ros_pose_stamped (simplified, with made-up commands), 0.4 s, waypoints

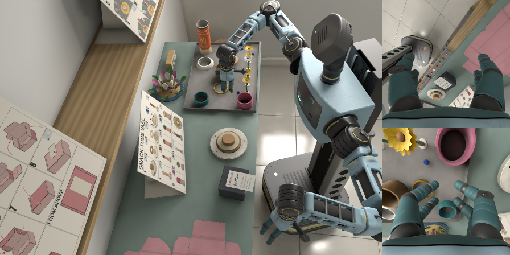R 351 -347 120, 1 1 -100, 34 94 1, 27, tips 19 -21 131, 19 22 131, -19 22 131, -19 -24 131. L 369 429 297, 0 0 -100, 96 28 0, 112, tips 19 66 131, 19 -66 131, -19 -66 131, -19 66 131. Base. Camera 579 726 1362, 0 -58 -81, -97 19 -14
right_pose: {position: {x: 0.3512, y: -0.3468, z: 0.1199}, orientation: {x: 0.172, y: 0.985, z: 0.003, w: 0.003}}
right_gripper: {position: 0.0269}
right_thumb: {thumb_x: 0.0189, thumb_y: -0.0209, thumb_z: 0.1310}
right_index: {index_x: 0.0186, index_y: 0.0222, index_z: 0.1313}
right_middle: {middle_x: -0.0186, middle_y: 0.0218, middle_z: 0.1311}
right_ring: {ring_x: -0.0186, ring_y: -0.0239, ring_z: 0.1313}
left_pose: {position: {x: 0.3685, y: 0.4285, z: 0.2970}, orientation: {x: -0.602, y: -0.799, z: 0.001, w: 0.001}}
left_gripper: {position: 0.1117}
left_thumb: {thumb_x: 0.0186, thumb_y: 0.0661, thumb_z: 0.1310}
left_index: {index_x: 0.0186, index_y: -0.0661, index_z: 0.1310}
left_middle: {middle_x: -0.0186, middle_y: -0.0661, middle_z: 0.1310}
left_ring: {ring_x: -0.0186, ring_y: 0.0661, ring_z: 0.1310}
base: {forward: 0.0000, left: 0.0000, turn_left: 0.000}

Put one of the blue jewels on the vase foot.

right_pose: {position: {x: 0.3062, y: -0.3992, z: 0.0992}, orientation: {x: 0.314, y: 0.950, z: 0.002, w: 0.002}}
right_gripper: {position: 0.0226}
right_thumb: {thumb_x: 0.0189, thumb_y: -0.0204, thumb_z: 0.1311}
right_index: {index_x: 0.0186, index_y: 0.0199, index_z: 0.1312}
right_middle: {middle_x: -0.0186, middle_y: 0.0196, middle_z: 0.1310}
right_ring: {ring_x: -0.0186, ring_y: -0.0200, ring_z: 0.1312}
left_pose: {position: {x: 0.3683, y: 0.4286, z: 0.2971}, orientation: {x: -0.602, y: -0.799, z: 0.000, w: 0.001}}
base: {forward: 0.0000, left: 0.0001, turn_left: 0.000}
